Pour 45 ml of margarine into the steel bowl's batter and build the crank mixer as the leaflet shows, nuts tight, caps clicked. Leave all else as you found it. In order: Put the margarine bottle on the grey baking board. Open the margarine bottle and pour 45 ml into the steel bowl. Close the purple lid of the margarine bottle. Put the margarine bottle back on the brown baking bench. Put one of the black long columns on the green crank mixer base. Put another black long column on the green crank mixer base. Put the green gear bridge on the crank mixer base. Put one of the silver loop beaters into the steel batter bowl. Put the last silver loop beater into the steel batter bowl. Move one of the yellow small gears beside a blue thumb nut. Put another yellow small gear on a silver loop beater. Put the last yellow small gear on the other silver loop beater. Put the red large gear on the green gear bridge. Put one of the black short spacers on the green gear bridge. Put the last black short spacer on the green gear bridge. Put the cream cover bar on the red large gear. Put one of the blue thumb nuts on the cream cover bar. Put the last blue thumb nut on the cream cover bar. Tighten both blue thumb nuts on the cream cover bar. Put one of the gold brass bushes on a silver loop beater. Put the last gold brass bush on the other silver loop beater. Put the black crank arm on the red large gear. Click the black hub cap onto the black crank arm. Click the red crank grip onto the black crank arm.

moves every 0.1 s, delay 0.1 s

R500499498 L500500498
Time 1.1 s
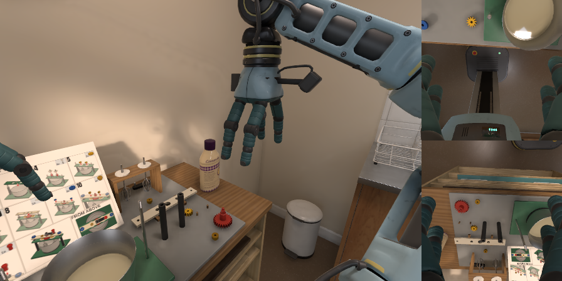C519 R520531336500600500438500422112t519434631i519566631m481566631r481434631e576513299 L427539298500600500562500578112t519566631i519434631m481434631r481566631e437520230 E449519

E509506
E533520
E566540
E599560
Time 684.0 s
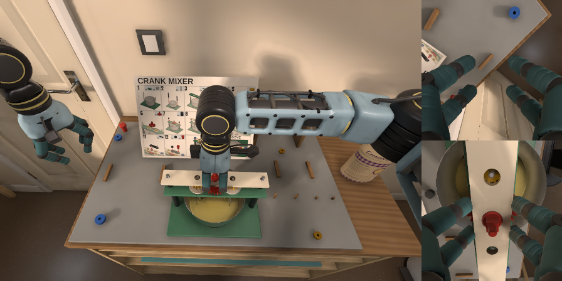C551 R502613313500600499498499400034t518476630i519525630m481525630r481475631e578555301 L418595322500600500423500436033t519524631i519475631m481475631r481525631e377554259 E500550

hold
hold
hold
hold
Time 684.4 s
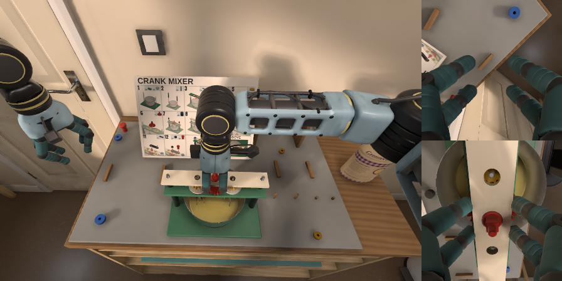C551 R502613313500600499498499400034t518476630i519525630m481525630r481475631e578555301 L418595322500600500423500436033t519524631i519475631m481475631r481525631e377554259 E500550

hold
hold
hold
hold
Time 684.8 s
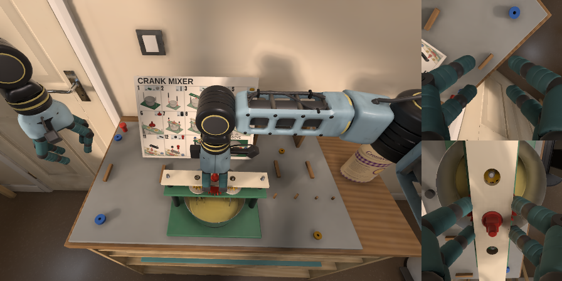C551 R502613313500600499498499400034t518476630i519525630m481525630r481475631e578555301 L418595322500600500423500436033t519524631i519475631m481475631r481525631e377554259 E500550

hold
hold
Rt500519494i500469487
hold
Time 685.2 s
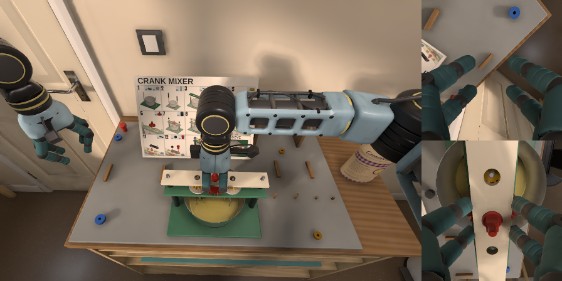C551 R502613313500600499498499400034t518476630i519525630m481525630r481475631e578555301 L418595322500600500423500436033t519524631i519475631m481475631r481525631e377554259 E500550

hold
hold
hold
hold
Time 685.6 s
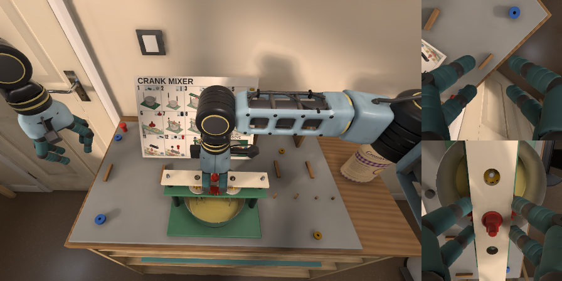C551 R502613313500600499498499400034t518475630i519525630m481525630r481475631e578555301 L418595322500600500423500436033t519524631i519475631m481475631r481525631e377554259 E500550

hold
hold
hold
hold
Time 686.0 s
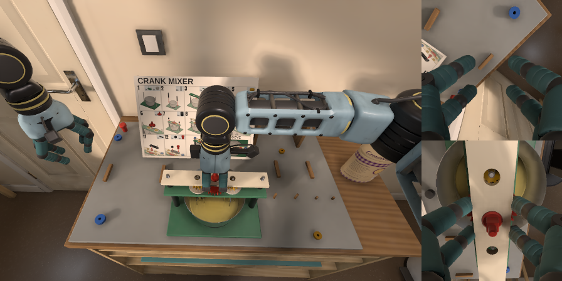C551 R502613313500600499498499400034t518475630i519525630m481525630r481475631e578555301 L418595322500600500423500436033t519524631i519475631m481475631r481525631e377554259 E500550

hold
hold
hold
hold
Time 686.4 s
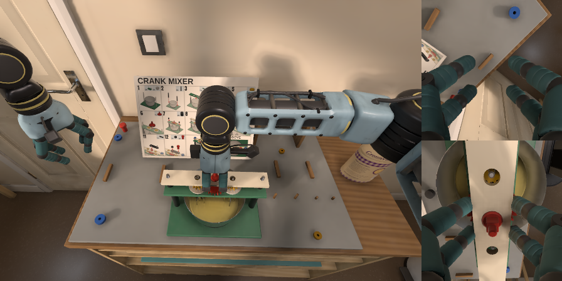C551 R502613313500600499498499400034t518475630i519525630m481525630r481475631e578555301 L418595322500600500423500436033t519524631i519475631m481475631r481525631e377554259 E500550

hold
hold
hold
hold
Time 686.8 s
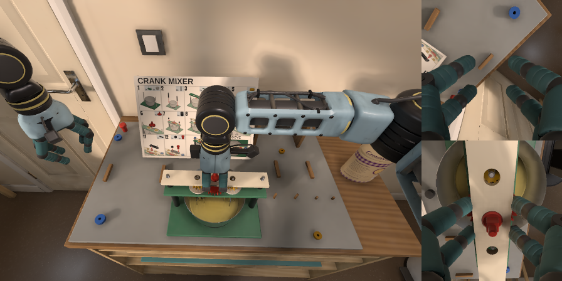C551 R502613313500600499498499400034t518475630i519525630m481525630r481475631e578555301 L418595322500600500423500436033t519524631i519475631m481475631r481525631e377554259 E500550

hold
hold
hold
hold
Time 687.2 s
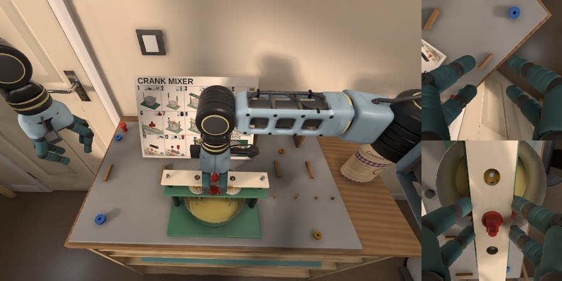C551 R502613313500600499498499400034t518475630i519525630m481525630r481475631e578555301 L418595322500600500423500436033t519524631i519475631m481475631r481525631e377554259 E500550

hold
hold
hold
hold
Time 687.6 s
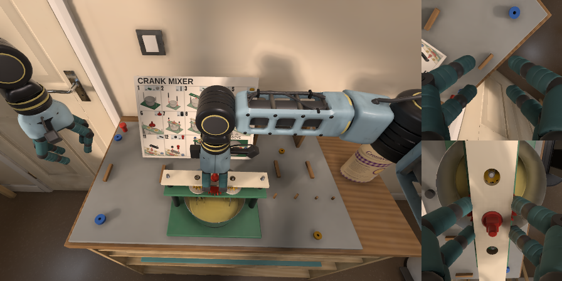C551 R502613313500600499498499400034t518475630i519525630m481525630r481475631e578555301 L418595322500600500423500436033t519524631i519475631m481475631r481525631e377554259 E500550

hold
hold
hold
hold
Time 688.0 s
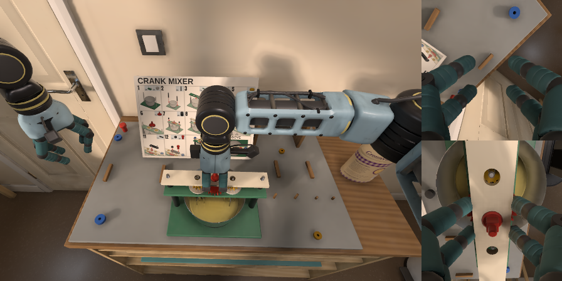C551 R502613313500600499498499400034t518475630i519525630m481525630r481475631e578555301 L418595322500600500423500436033t519524631i519475631m481475631r481525631e377554259 E500550

hold
hold
hold
hold
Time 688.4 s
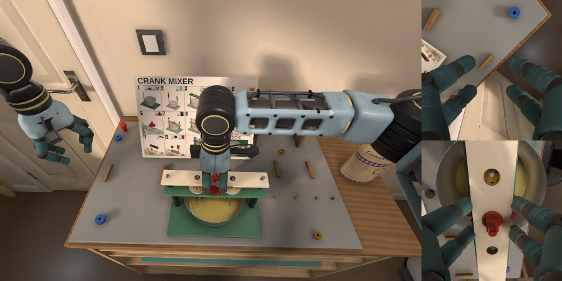C551 R502613313500600499498499400034t518475630i519525630m481525630r481475631e578555301 L418595322500600500423500436033t519524631i519475631m481475631r481525631e377554259 E500550

hold
hold
hold
hold
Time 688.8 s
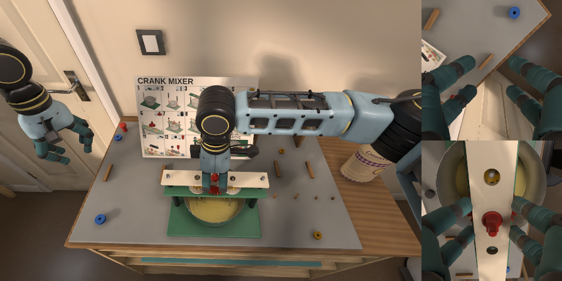C551 R502613313500600499498499400034t518475630i519525630m481525630r481475631e578555301 L418595322500600500423500436033t519524631i519475631m481475631r481525631e377554259 E500550

hold
hold
hold
hold
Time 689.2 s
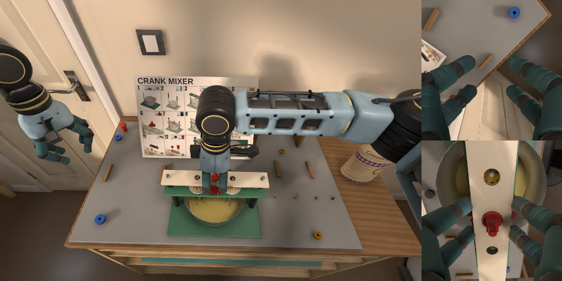C551 R502613313500600499498499400034t518475630i519525630m481525630r481475631e578555301 L418595322500600500423500436033t519524631i519475631m481475631r481525631e377554259 E500550

hold
hold
hold
hold
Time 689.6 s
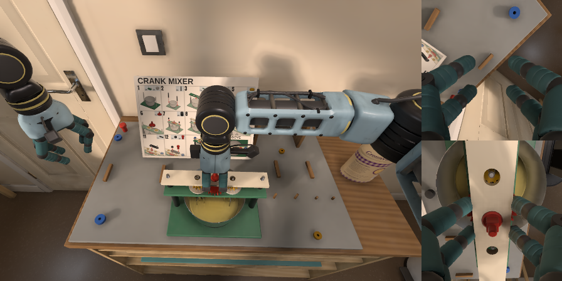C551 R502613313500600499498499400034t518475630i519525630m481525630r481475631e578555301 L418595322500600500423500436033t519524631i519475631m481475631r481525631e377554259 E500550

hold
hold
hold
hold
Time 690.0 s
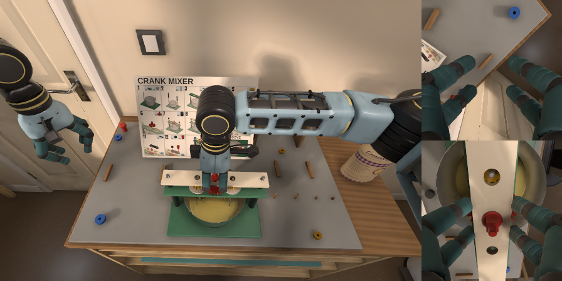C551 R502613313500600499498499400034t518475630i519525630m481525630r481475631e578555301 L418595322500600500423500436033t519524631i519475631m481475631r481525631e377554259 E500550

hold
R502501499
R502502499
R502503499
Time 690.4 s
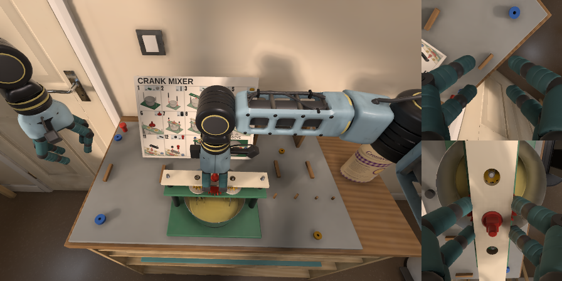C551 R502613313500600499498499400034t518475630i519525630m481525630r481475631e578555301 L418595322500600500423500436033t519524631i519475631m481475631r481525631e377554259 E500550

R501504499
R501506499
R501507499
R501499499
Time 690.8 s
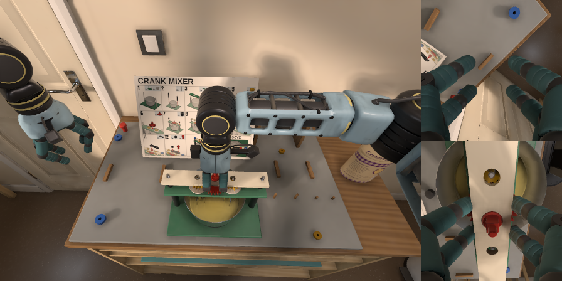C551 R502613313500600499497499400034t518476630i519525630m481525630r481475631e578555301 L418595322500600500423500436033t519524631i519475631m481475631r481525631e377554259 E500550

hold
hold
hold
hold
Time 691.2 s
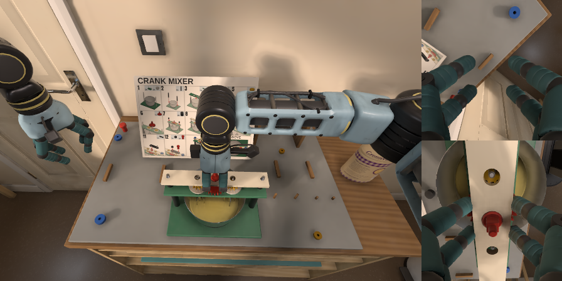C551 R502613313500600498498498400034t518475630i519525630m481525630r481475631e578555301 L418595322500600500423500436033t519524631i519475631m481475631r481525631e377554259 E500550

hold
hold
hold
hold
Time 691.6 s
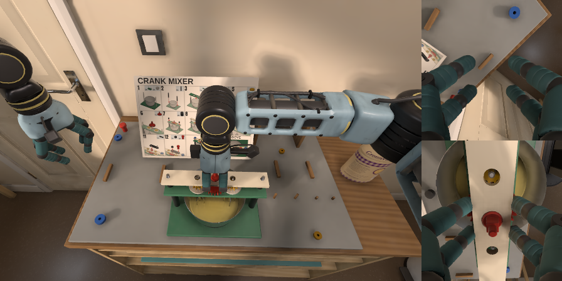C551 R502613313500600499498499400034t518475630i519525630m481525630r481475631e578555301 L418595322500600500423500436033t519524631i519475631m481475631r481525631e377554259 E500550

hold
hold
hold
hold
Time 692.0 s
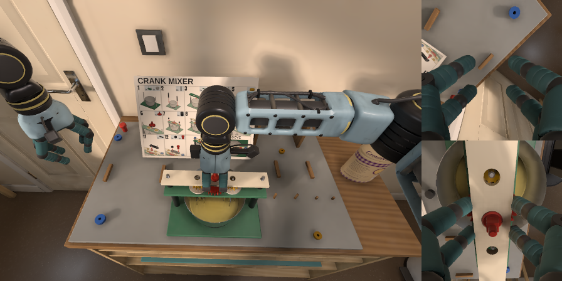C551 R502613313500600499498499400034t518475630i519525630m481525630r481475631e578555301 L418595322500600500423500436033t519524631i519475631m481475631r481525631e377554259 E500550

hold
hold
hold
hold
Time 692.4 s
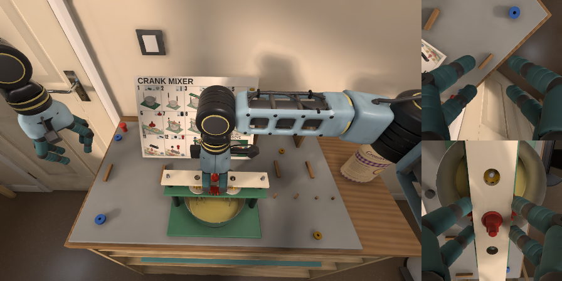C551 R502613313500600499498499400034t518475630i519525630m481525630r481475631e578555301 L418595322500600500423500436033t519524631i519475631m481475631r481525631e377554259 E500550

hold
hold
hold
hold
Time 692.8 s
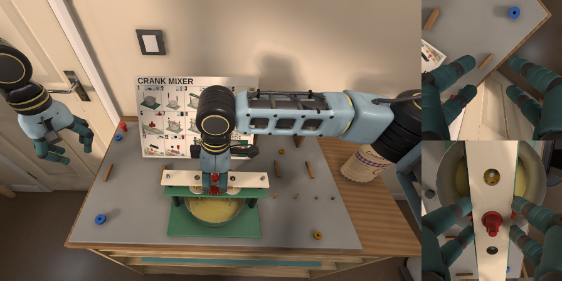C551 R502613313500600499498499400034t518475630i519525630m481525630r481475631e578555301 L418595322500600500423500436033t519524631i519475631m481475631r481525631e377554259 E500550

hold
hold
hold
hold
